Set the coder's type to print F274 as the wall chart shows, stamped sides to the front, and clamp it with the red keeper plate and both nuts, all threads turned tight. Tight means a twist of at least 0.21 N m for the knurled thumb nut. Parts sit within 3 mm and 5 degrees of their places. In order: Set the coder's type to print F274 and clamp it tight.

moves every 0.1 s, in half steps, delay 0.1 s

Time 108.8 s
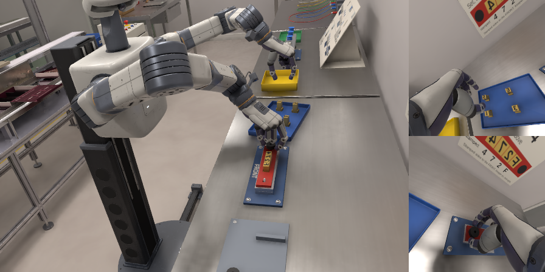C531 R530638460502600498587498450032t515523624i524570626m506571626r490541565l479540559e473554409 L553612521500600500404500528022t515479624i515427625m506457574r490460566l479461560e515578609

R500500500499396501500e436508434
R497502500500398503500
R500500500500412503500e460488474
R501498499500430500500
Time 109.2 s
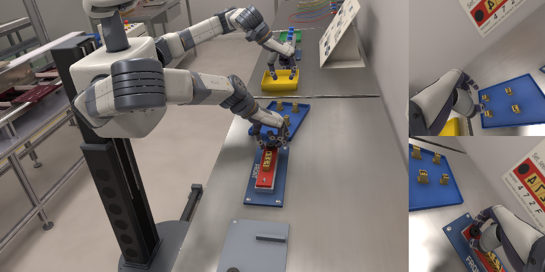C531 R530639460501600497597500523032t515523624i524570626m506571626r490540566l478540559e460556396 L553612521500600500404500528022t515479624i515427625m506457574r490460566l479461560e515578609

R503496500500440500500
R503498500500444500500e491530478
R503500500500444500500e495570464
R500502497501440501500e499598460
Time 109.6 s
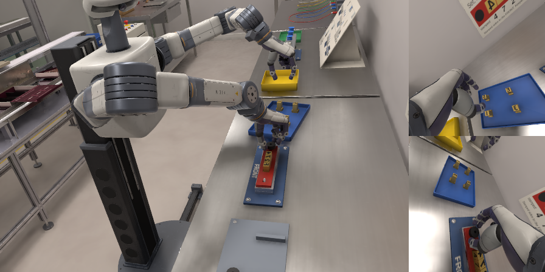C531 R530638460502600497575500567032t515523624i524570626m506571626r490540566l478540559e457561391 L553612521500600500404500528022t515479624i515427625m506457574r490460566l479461560e515578609

R500500497501436501500e506604471
R501500499499430501500e515600487
R500502500497416500500e534600508
R500502500497400503500
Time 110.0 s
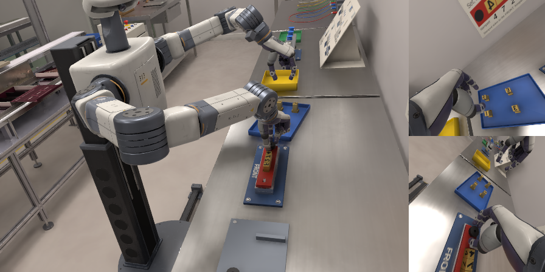C531 R530638459502600498539502592032t515523624i524570626m506571626r490540566l478540559e458577387 L553612521500600500404500528022t515479624i515427625m506457574r490460566l479461560e515579609

R501502499497394503500
R503500503499392501500
R503500503497392503500e574506574
R501500501497392503500e572486581 Le499496501
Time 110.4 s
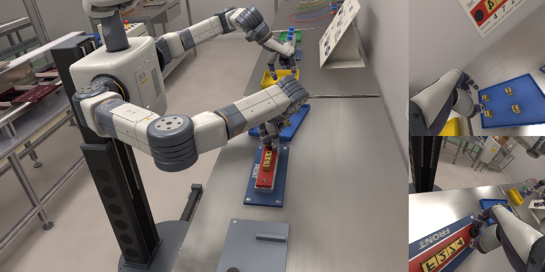C531 R530638459502600499455502589032t515523624i524570626m506571626r490540566l478540559e474589400 L553612521500600500404500528022t515479624i515427625m506457574r490460566l479461560e515578609

R501500501496392501500
R501500501496394501500e556484581
R501498501494394502500e544454579
R501498499493392501500e538444576
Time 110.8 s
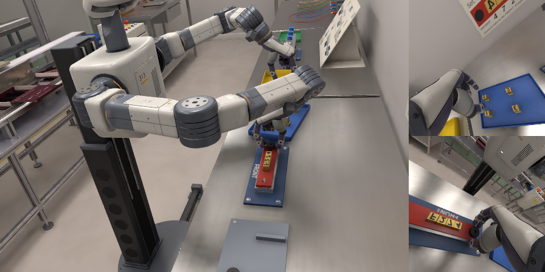C531 R530639460502600500405502530032t515523624i524570626m506571626r490540566l478540559e486584416 L553612521500600500404500528022t515479624i515427625m506457574r490460566l479461560e515578609

R501498499494392500500e526460560
R501498499494404500500
R501498499494446500500
hold
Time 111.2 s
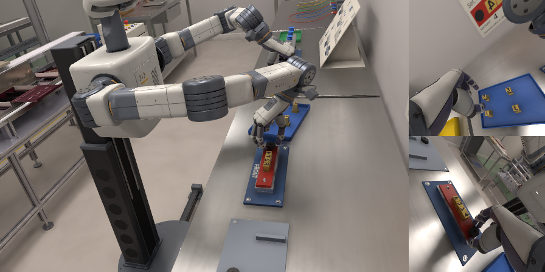C531 R530638460502600499405501470032t515523624i524570626m506571626r490540566l478540559e489579424 L553612521500600500404500528022t515479624i515427625m506457574r490460566l479461560e515578609

hold
hold
Rt500505500i500494500m500494500
hold
Ri500494499m500494499
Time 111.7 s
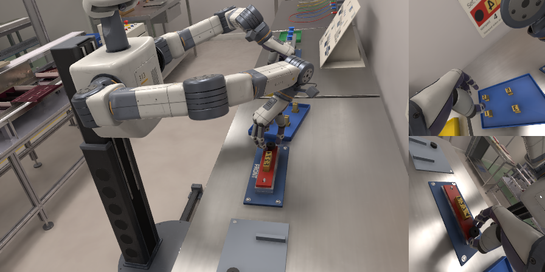C531 R530638460502600498405501467027t515526624i524568626m506568626r490540566l478540559e490579425 L553612521500600500404500528022t515479624i515427625m506457574r490460566l479461560e515578609

Rt500504500i500494499m500494499
Rt500501500i500498500m500498499
Rt501515496i499493498m500492497r500500498l501500499
Rt503527490i498487496m499487494r500500497l501500497
Rt504533485i497483493m499483492
Rt503532486i497484494r500500497
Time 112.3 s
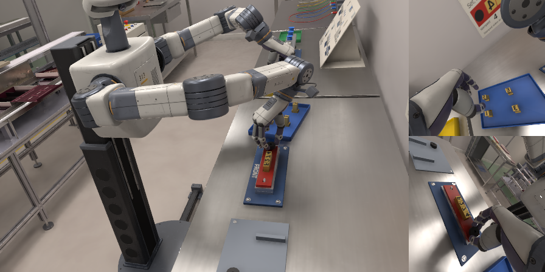C531 R530638460502600498405501467019t515530624i524563625m506564625r490540564l479540558e490579425 L553612521500600500404500528022t515479624i515427625m506457574r490460566l479461560e515578609

Rt503532486i497482494m500482492r500500497l501500498
R500500500500512500500l501500498
R500500500501552499500i497483494r500500497l500500498e495504486
R500500500503590497500l500500498
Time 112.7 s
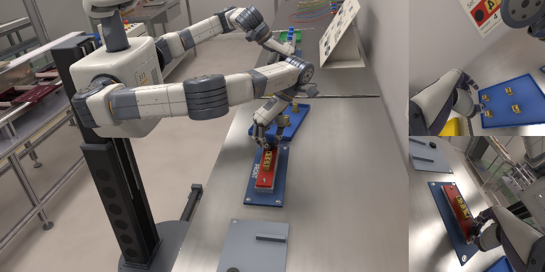C531 R530638460502600497404501470018t515530624i524562625m507564625r490540561l479540555e490579425 L553612521500600500404500528022t515479624i515427625m506457574r490460566l479461560e515578609

R500500500503608497500e473510446
R500500500503610497500r500501498l500501498
R500500500503610497500e453500424
R500500500503608497500
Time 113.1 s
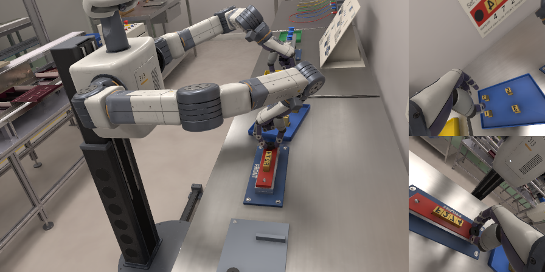C531 R530638460502600497409503542018t515530624i524562625m507564625r490540559l479540553e485581415 L553612521500600500404500528022t515479624i515427625m506457574r490460566l479461560e515578609

R500500500503610497500r500501499l500501499e438494418
R501500499503610497500
R501500499502610496500e426478429
R501500499502608496500r500501499
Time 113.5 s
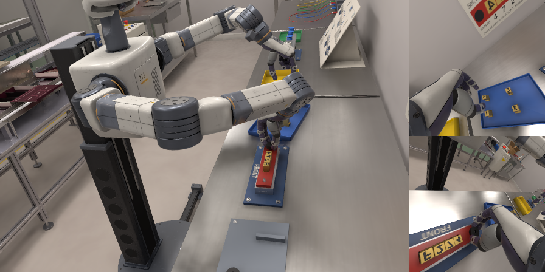C531 R530638460501600498467503594018t515530624i524562625m507564625r490541557l478541552e472580398 L553612521500600500404500528022t515479624i515427625m506457574r490460566l479461560e515578610

R501500499502600496500e437458457
R501500499502592496500
R501500499502580496500t504532486r499501499e465434494
R503500500502566496500e479422513
